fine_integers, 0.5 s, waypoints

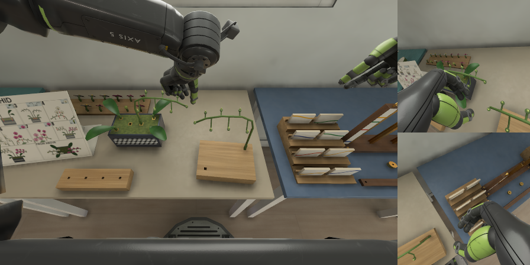R 431 -367 434, -2 55 -83, 44 -74 -50, 25, tips 15 27 124, 23 67 125, 6 67 125, -10 40 66, -21 39 60. L 458 30 357, 3 -14 -99, -72 -69 7, 24, tips 15 -27 125, 24 -67 125, 7 -66 125, -10 -40 66, -21 -40 59. Base. Head 0 54. Camera 96 -3 683, 58 0 -81, 0 -100 0
43079,-36669,43430,-24952,-5890,-1551,2455,1518,2721,12440,2326,6682,12528,603,6670,12513,-1011,4049,6632,-2127,3927,5956,45818,2999,35712,27788,-11886,1313,2416,1497,-2721,12465,2387,-6658,12522,654,-6616,12506,-970,-4014,6596,-2108,-3952,5940,0,0,0,19,9482

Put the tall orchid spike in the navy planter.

43091,-36662,43488,-24957,-5893,-1554,2470,1519,2683,12387,2316,6707,12535,596,6592,12495,-1015,4057,6648,-2097,3880,5889,45781,-5647,33315,22759,-20837,3324,2430,1508,-2723,12469,2390,-6664,12521,651,-6608,12509,-976,-4037,6571,-2170,-3938,5949,9,-8,-1,22,9482
